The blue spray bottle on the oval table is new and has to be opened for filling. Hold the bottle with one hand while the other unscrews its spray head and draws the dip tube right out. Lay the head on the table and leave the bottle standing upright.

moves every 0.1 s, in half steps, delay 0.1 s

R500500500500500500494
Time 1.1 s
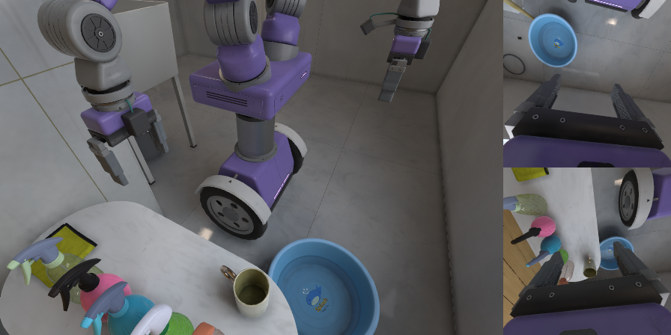C542 R446575337500600500548500588094e470461381 L586567394500600500548500588094e561469452

R498504489500508500500
R494512473500520500500
R489522447500538500500
R484530424500558500500
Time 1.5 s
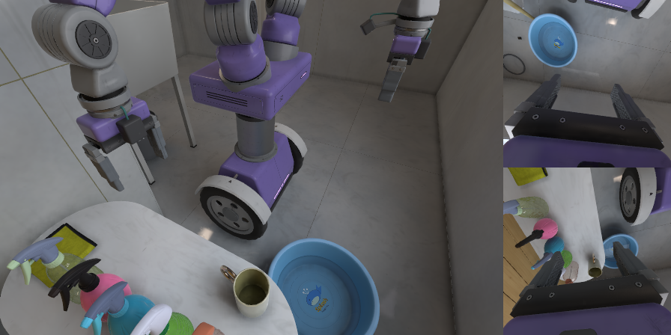C542 R445577334500600500554500584093e469462378 L586567394500600500548500588094e561469452

R482536410500568500494
R481538406500570500500
R481538406499570501494
R481538406499570501500
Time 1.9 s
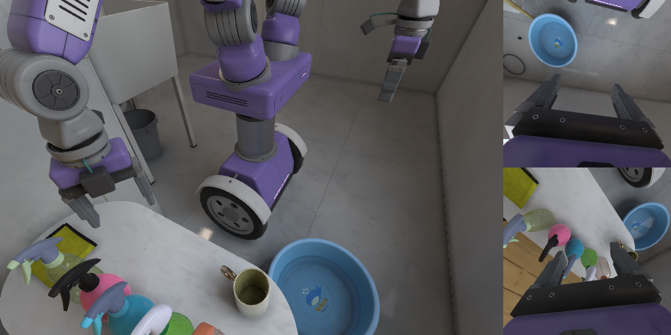C542 R441585313500600501590499544076e469474363 L586567394500600500548500588094e561469452

R481536406499570501494
R479536407500570500500
R485532422499560499494
R488522446497542500500
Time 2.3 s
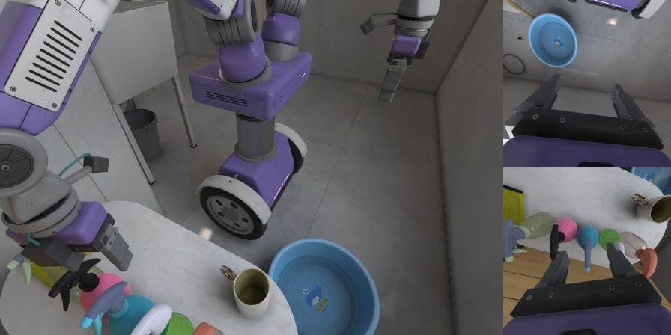C542 R437593293500600501600500493064e469493349 L586567394500600500548500588094e561469452

R493510469499524501494
R495504486499510501500
R497502494
hold
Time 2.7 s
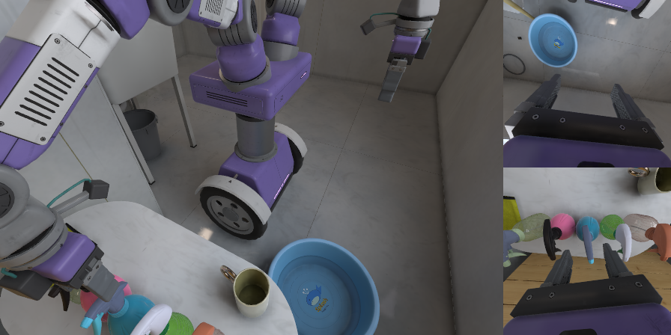C542 R436595287500600500597500477058e468503345 L586567394500600500548500588094e561469452

R500500500500500500500
hold
R500500500500500500492
R500512500
R503532500
R503556500
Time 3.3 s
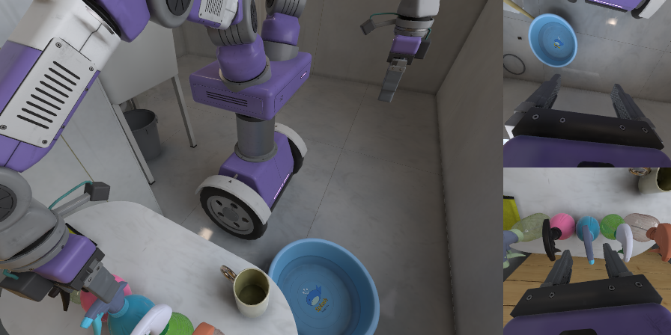C542 R436597287500600500597500477058e468504345 L586567394500600500548500588094e561469452

R501574499500498500500
R501578501
R500570500499498501500
R500552500
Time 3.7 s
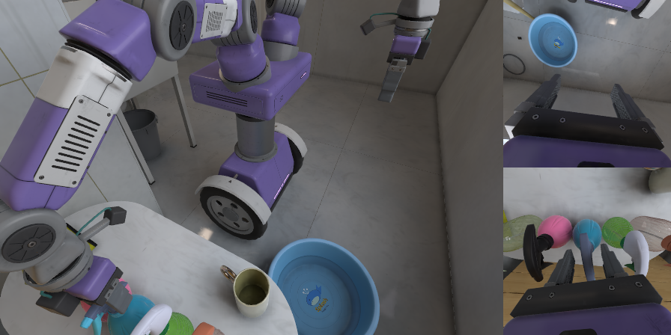C542 R436611287500600501598500478050e467513343 L586567394500600500548500588094e561469452

R500534500
R500518500
hold
hold
